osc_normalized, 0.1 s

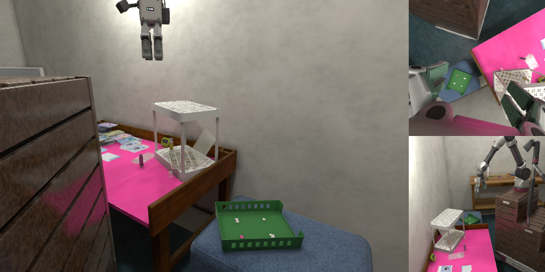R 540 291 503, 0 0 -100, 0 100 0, 112. Camera 557 -376 477, 19 94 -29, 98 -19 1

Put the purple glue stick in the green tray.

[-0.007, 0.018, -0.024, -0.001, 0.001, 0.014, -1.00]
